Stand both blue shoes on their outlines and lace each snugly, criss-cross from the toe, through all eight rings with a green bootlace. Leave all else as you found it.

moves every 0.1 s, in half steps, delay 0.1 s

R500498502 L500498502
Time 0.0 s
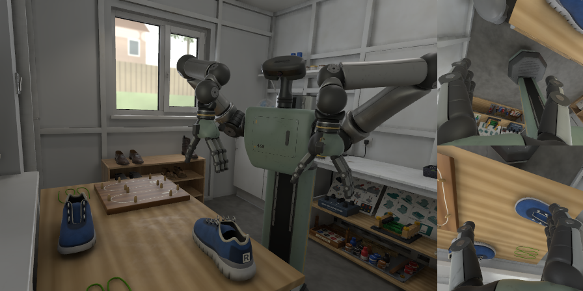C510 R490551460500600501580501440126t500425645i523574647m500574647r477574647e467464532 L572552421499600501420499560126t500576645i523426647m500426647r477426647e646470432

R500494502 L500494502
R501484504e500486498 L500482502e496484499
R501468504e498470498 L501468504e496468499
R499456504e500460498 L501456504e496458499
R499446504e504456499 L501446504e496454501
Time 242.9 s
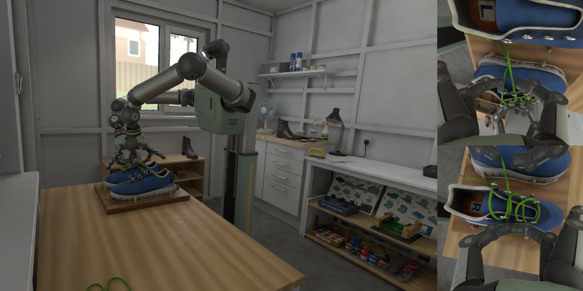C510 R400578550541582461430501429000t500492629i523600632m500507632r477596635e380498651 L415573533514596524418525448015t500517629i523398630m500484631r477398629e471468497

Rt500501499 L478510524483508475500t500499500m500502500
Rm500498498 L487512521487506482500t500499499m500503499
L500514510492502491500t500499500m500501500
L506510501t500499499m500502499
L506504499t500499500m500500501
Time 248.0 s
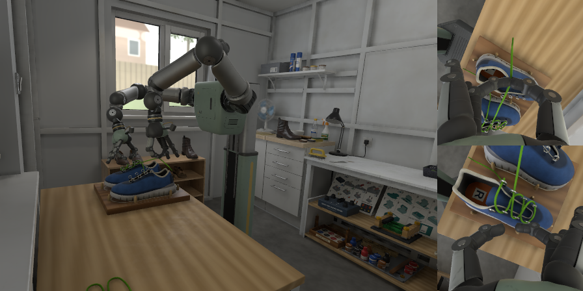C510 R397571551536589474462489408015t500482629i523603629m500516631r477595635e382487643 L441559509514598486451495413000t500508630i523411640m500495632r477420645e490454490

R491468518499422541500e522422451 L484490513503464508500
R495470519497420539500e525424459 L475484521506446513500
R498474521494416536500e522434476 L467480528507428517500
R502478520489418530500e517450493 L463480531509416517500
R506482519484416523500e511462506 L461480531509410515500
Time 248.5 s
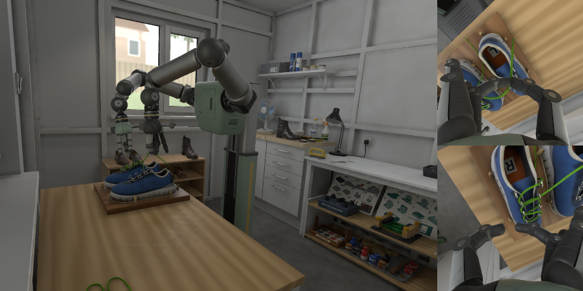C510 R395565557517598489540483410015t500482629i523603629m500516631r477595635e387468636 L433555514508600498505498400000t500508630i523411640m500495632r477420645e491457487

R509488517482416515500e505474517 L467484530508410513500
R513492516479412510500e502482524 L468488528508408509500e498502500
R517496515478414504500e499490527 L476492525507408503500e495496505
R521496513475414498500e496496525 L478492522508406501500e492506501
R523500512477414494500e497500515 L484498521508408499500
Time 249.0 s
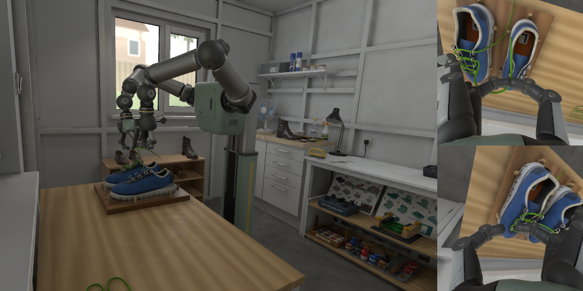C510 R398563560521596483592475471015t500483629i523603629m500516631r477595635e387463643 L425552521499600508578505438000t500508630i523411640m500495632r477420645e491459486

R522504510479418494500e498502502 L485502517509410494500
R521506506481422493500e501502492 L487506517509414492500
R521510504482428493500e503502481 L487510519509418494500
R517516505484438493500e503504473 L488514523507424495500
R511526506489452496500e503508469 L487522527506434497500
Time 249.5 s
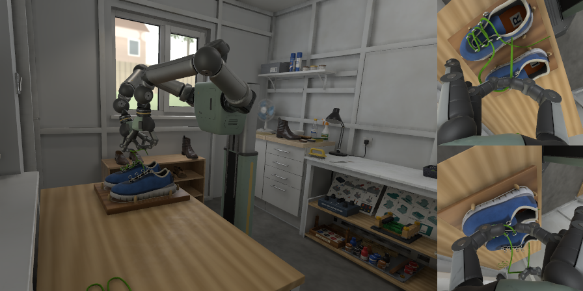C510 R404565562538592487586470540015t500483629i523603629m500516631r477595635e388463641 L421554526497599515599502512000t500508630i523411640m500496632r477420645e489465485

R507536505493464497500e498524468 L481528532502446500500
R505536503498476498500e493534475 L485526527502464500500
R502530502500486500500e496528476 L489520520500478500500
R500516502500494500500 L496510513
hold
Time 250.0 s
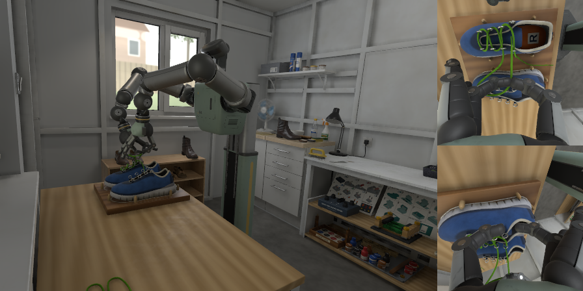C510 R404574563542591493575470559015t500483629i523603629m500516631r477595635e387469636 L416560532493599514591500542000t500508630i523411640m500496632r477420645e484470486

hold
hold
hold
L499500506504504501500
L498500513509508503500
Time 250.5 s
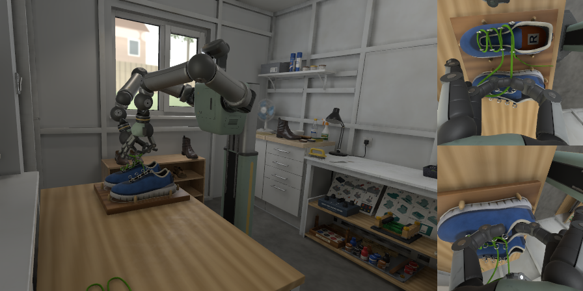C510 R404573563542591493575470558015t500483629i523603629m500516631r477595635e387469636 L416560533493599515591500540000t500508630i523411640m500496632r477420645e484471485

L496506513507508503500
L496510513505504503500
hold
L501502504
hold
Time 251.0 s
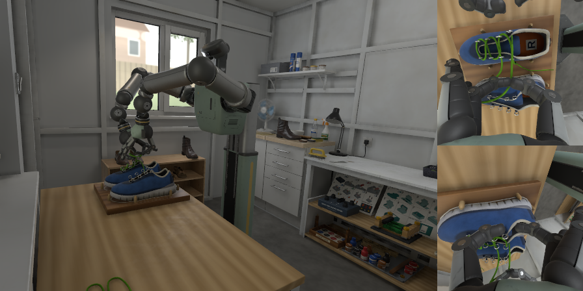C510 R404573563542591493575470558015t500483629i523603629m500516631r477595635e387469636 L416562535492598520593501537000t500508630i523411640m500496632r477420645e484473485

hold
L502498502
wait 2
L496504503
L492508503
L493510505
L494510509
L493508516
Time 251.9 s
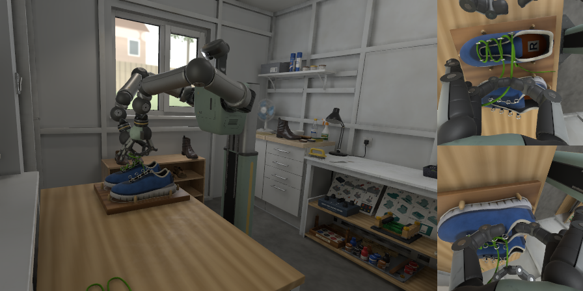C510 R404573563542591493575470558015t500483629i523603629m500516631r477595635e387469636 L414564536492598520593500537000t500508630i523411640m500496632r477420645e482474486

L491508520500502502500
L489514520509506504500
L489520518518508507500
L490520512519510507500
L494516509518508507500
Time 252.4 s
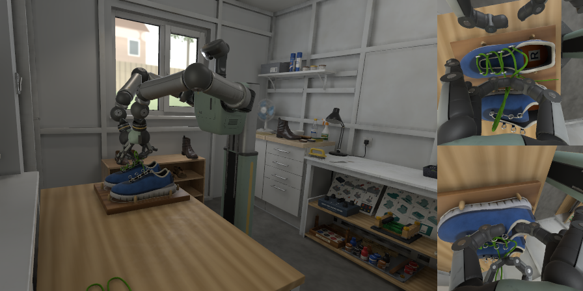C510 R404573563542591493575470558015t500483629i523603629m500516631r477595635e387469636 L410569540489595530595501532000t500508630i523411640m500496632r477420645e481480485

L497506507511504504500
hold
hold
hold
hold
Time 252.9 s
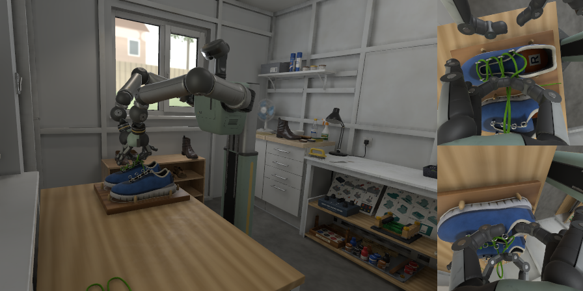C510 R404573563542591493575470558015t500483629i523603629m500516631r477595635e387469636 L410570541488593534595501530000t500508630i523411640m500496632r477420645e483482483

hold
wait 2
L504494499494498499500
L509488494487494496500
L512478490481490493500
L516474485478490492500
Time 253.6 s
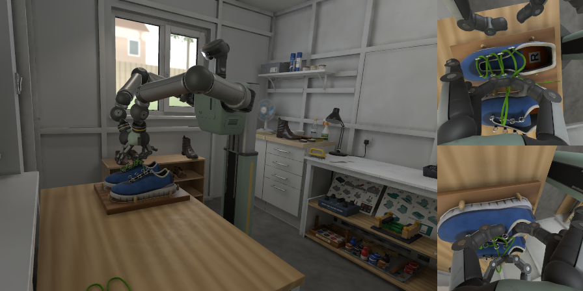C510 R404573563542591493575470558015t500483629i523603629m500516631r477595635e387469636 L411568540490596526594501534000t500508630i523411640m500496632r477420645e481479485

L519472482485494495500
L523474482e514478498
L521474480e521480492
L514478485
L507486493
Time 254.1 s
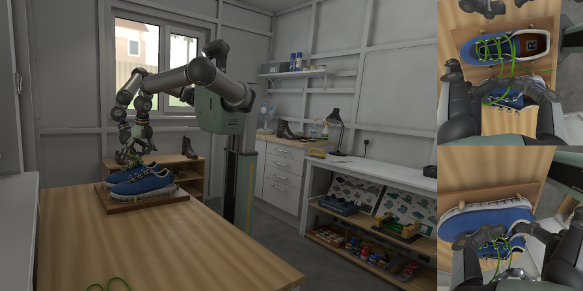C510 R405573563542591493575470558015t500483629i523603629m500516631r477595635e387469636 L416561534491598520593501537000t500508630i523411640m500496632r477420645e485472484

L502494500
hold
hold
L502498502
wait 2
L502502500507500503500
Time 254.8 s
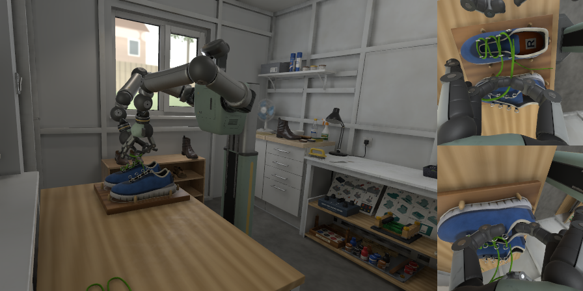C510 R404573563542591493575470558015t500483629i523603629m500516631r477595635e387469636 L416560534492598520593501536000t500508630i523411640m500496632r477420645e485472484

L502508498516500507500
L502514498524500510500
L501516496531500513500
L503518495533500512500
L504520497531500513500
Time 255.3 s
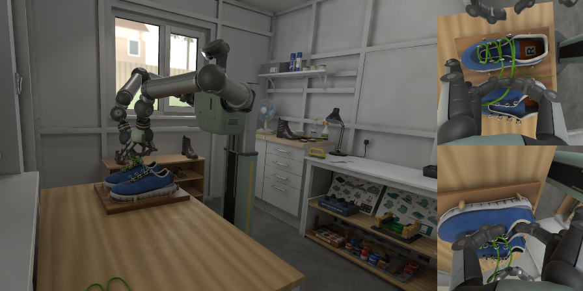C510 R404573563542591493575470558015t500483629i523603629m500516631r477595635e387469636 L416564533483590541593501537000t500508630i523411640m500496632r477420645e496482476

L500518502522500510500
L497516505513500506500
hold
L501502504
hold
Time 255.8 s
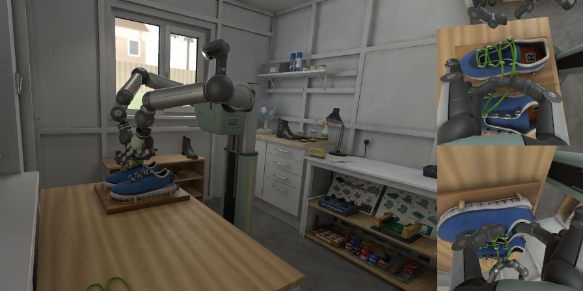C510 R404573563542591493575470558015t500483629i523603629m500516631r477595635e387469636 L415567534479584551593501537000t500508630i523411640m500496632r477420645e500488474

hold
hold
L500504502
L498512502
L496514503
L498512500
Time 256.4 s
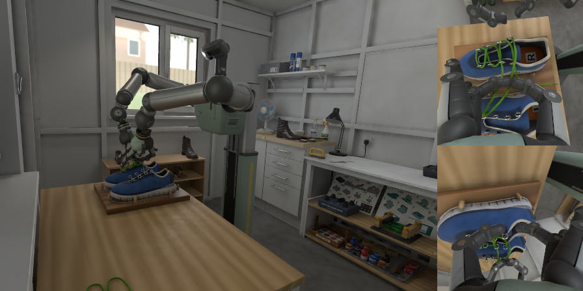C510 R404573563542591493575470558015t500483629i523603629m500516631r477595635e387469636 L415570534479584551593501537000t500508630i523411640m500496632r477420645e500489474

L500506500
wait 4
L500498502
hold
hold
L497502505
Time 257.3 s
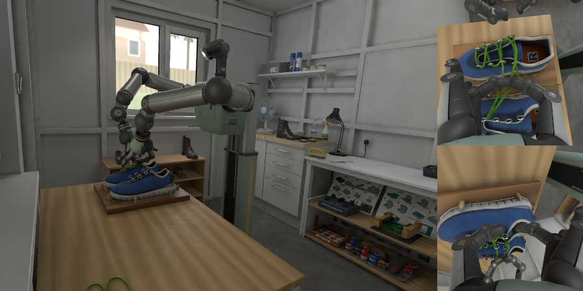C510 R404573563542591493575470558015t500483629i523603629m500516631r477595635e387469636 L414571534479584550593501537000t500508630i523411640m500496632r477420645e499490474

L495504505
L494504509e485498507
L492502514e483498507
L491498516e483498505
R502498502 L490498514
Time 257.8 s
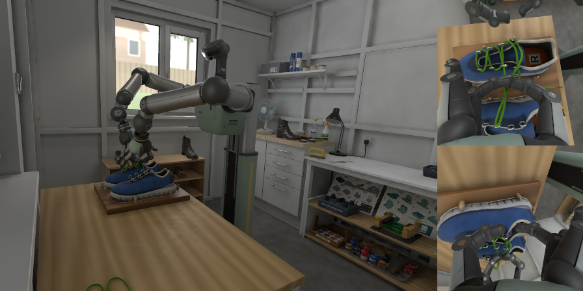C510 R404573563542591493575470558015t500483629i523603629m500516631r477595635e387468636 L412572536479584550593501537000t500508630i523411640m500496632r477420645e496490475

L496500511
hold
hold
hold
hold
L507496493
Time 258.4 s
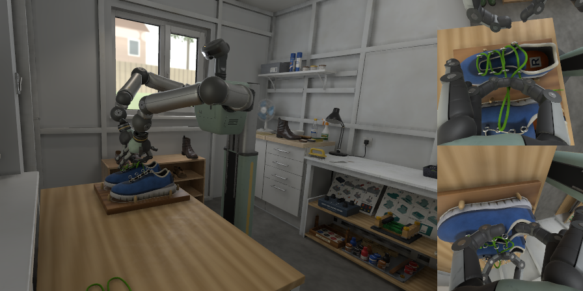C510 R405573563542591493575470558015t500483629i523603629m500516631r477595635e387468636 L411572537479584550593501537000t500508630i523411640m500496632r477420645e495490476

L511496484
L515496481
L513496483
L508496490
hold
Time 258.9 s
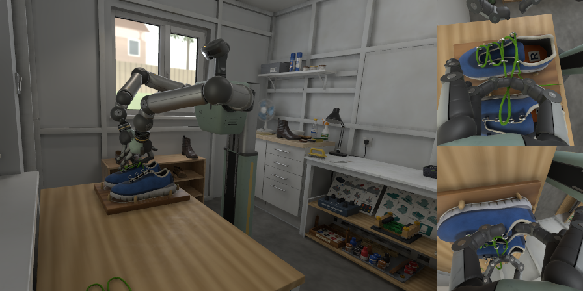C510 R405573563542591493575470558015t500483629i523603629m500516631r477595635e387468636 L414571532479584550593501537000t500508630i523411640m500496632r477420645e499489474

hold
L500498502
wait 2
L503490504493500497500
L505482503485500495500
L505474503476500492500
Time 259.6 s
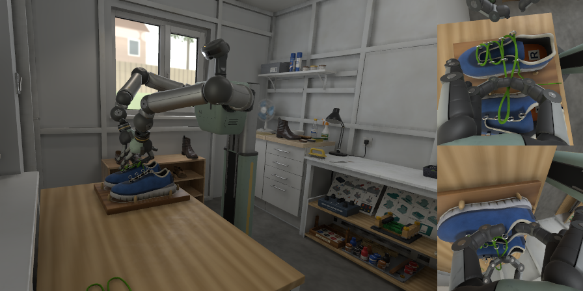C510 R405573563542591493575470558015t500483629i523603629m500516631r477595635e387468636 L414570532480586548593501537000t500508630i523411640m500496632r477420645e498487475

L507470503472500489500
L505470505474500490500
L505478505481500493500
L504488501489500496500
hold
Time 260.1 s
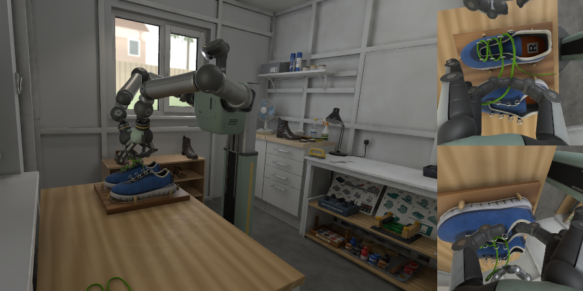C510 R404573563542591493575470558015t500483629i523603629m500516631r477595635e387468636 L415564533487595529593502537000t500508630i523411640m500496632r477420645e490478480

hold
hold
hold
hold
hold
L497502507e489494508
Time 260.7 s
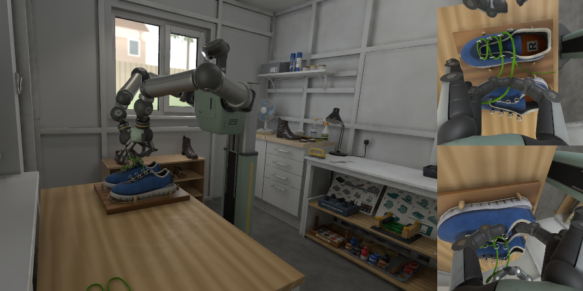C510 R405573563542591493575470558015t500483629i523603629m500516631r477595635e387468636 L415564533487595529593502536000t500508630i523411640m500496632r477420645e490478480

L492504512e485496509
L490504514
L490504514
hold
hold
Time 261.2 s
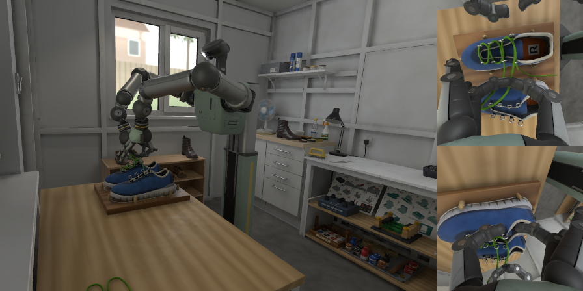C510 R404573563542591493575470558015t500483629i523603629m500516631r477595635e387469636 L413565535487595529593501536000t500508630i523411640m500496632r477420645e487478482

hold
hold
hold
L503500504
L501502504
